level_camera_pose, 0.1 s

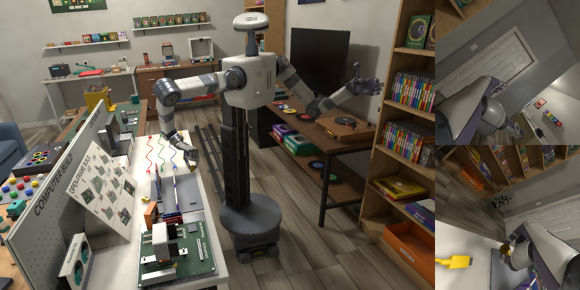R -182 701 1225, 8 87 -48, 95 -21 -22, 9, tips 15 29 124, 15 63 125, 6 44 65, -9 41 58, -21 40 53. L 588 310 1144, -73 -17 -66, -68 19 70, 96, tips 15 12 123, 21 -106 124, 4 -106 125, -13 -107 122, -28 -104 102. Base. Camera 740, -3 43 90, 100 8 0
R454675556508587452595479478009t500500500i500500500m500500500r500500500l500500500 L647578536427483434432519570096t500500500i500500500m500500500r500500500l500500500 B500500500

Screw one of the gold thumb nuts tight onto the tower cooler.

R455667552508587452595479479000t501514496i502487496m500500498r500500499
